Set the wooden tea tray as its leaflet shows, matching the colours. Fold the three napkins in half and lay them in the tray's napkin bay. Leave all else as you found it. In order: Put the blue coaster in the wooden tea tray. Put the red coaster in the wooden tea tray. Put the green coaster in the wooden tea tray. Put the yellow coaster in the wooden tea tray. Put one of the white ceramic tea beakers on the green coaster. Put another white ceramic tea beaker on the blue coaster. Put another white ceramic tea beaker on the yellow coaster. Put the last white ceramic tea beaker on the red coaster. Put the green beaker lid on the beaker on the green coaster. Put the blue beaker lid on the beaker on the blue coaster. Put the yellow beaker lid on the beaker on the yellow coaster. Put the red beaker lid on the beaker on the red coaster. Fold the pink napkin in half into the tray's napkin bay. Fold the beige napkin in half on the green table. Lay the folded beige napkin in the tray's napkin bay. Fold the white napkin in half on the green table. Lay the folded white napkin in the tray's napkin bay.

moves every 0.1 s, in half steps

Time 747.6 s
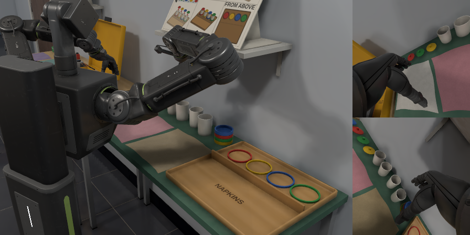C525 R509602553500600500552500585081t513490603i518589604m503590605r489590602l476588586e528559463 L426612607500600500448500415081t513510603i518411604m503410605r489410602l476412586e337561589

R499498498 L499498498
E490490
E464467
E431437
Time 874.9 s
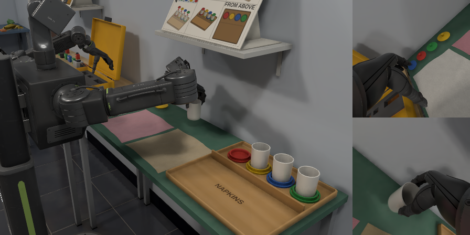C525 R518636583500600501581500558057t513505606i520575607m505572605r491536547l482535542e503587491 L409618652500600500419500441081t513510603i518411604m503410605r489410602l476412586e321602623

R553498405e511504411
R553500405e506498413
R553498405
R554498406
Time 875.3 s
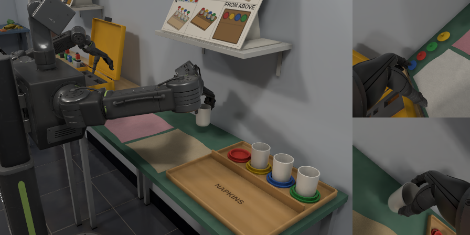C525 R527637569500600501581500559057t513505606i520575607m505572605r491536547l482535542e504587476 L409619652500600500419500441081t513510603i518411604m503410605r489410602l476412586e321602623

R553498405
R553498405
R553498405
R553498405
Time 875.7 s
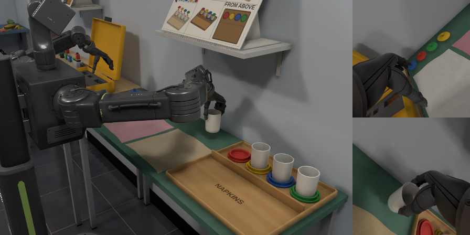C525 R536636552500600501581500559057t513505606i520575607m505572605r491536547l482535542e504589463 L409618652500600500419500441081t513510603i518411604m503410605r489410602l476412586e321602623

R552498407
R552498407
R554498406
R553498405
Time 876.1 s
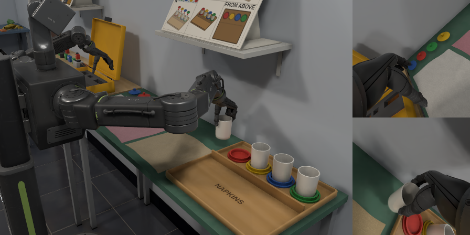C525 R545636537499600501581500559057t513505606i520575607m505572605r491536547l482535542e501591452 L409618652500600500419500441081t513510603i518411604m503410605r489410602l476412586e321602623

R553498405
R549498412
R544498419
R535502435
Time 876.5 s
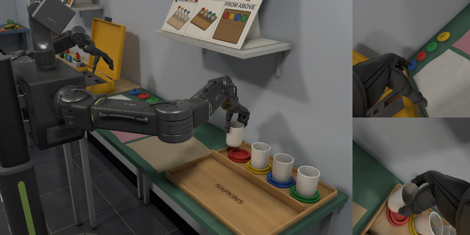C525 R553636523499600501581500559057t513505606i520575607m505572605r491536547l482535542e498593443 L409618651500600500419500441081t513510603i518411604m503410605r489410602l476412586e321602623

R525508454
R515514472
R506520485
R502520495
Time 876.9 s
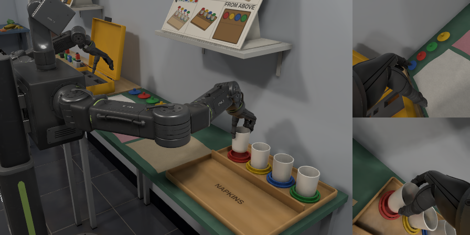C525 R557638518499600500581500559057t513505606i520575607m505572605r491536547l482535542e496594441 L409618651500600500419500441081t513510603i518411604m503410605r489410602l476412586e321602623

R499514497
hold
hold
hold
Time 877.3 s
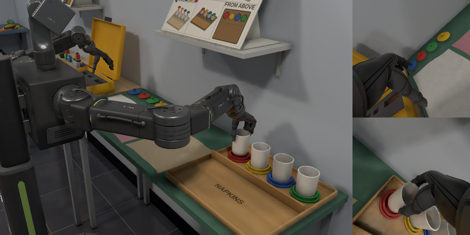C525 R557641517499600500581500558057t513505606i520575607m505572605r491536547l482535542e496595440 L409618651500600500419500441081t513510603i518411604m503410605r489410602l476412586e321602623

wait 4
R497498501
hold
hold
hold
R498502499
R501506498
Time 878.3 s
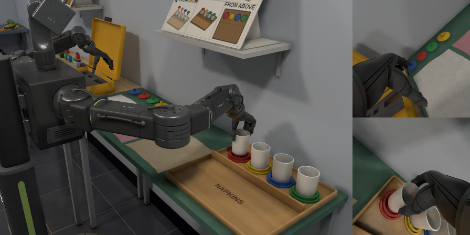C525 R557641517499600500581500558057t513505606i520575607m505572605r491536547l482535542e496595441 L409618651500600500419500441081t513510603i518411604m503410605r489410602l476412586e321602623

R501510498
R501512498
R500512500
R500512500
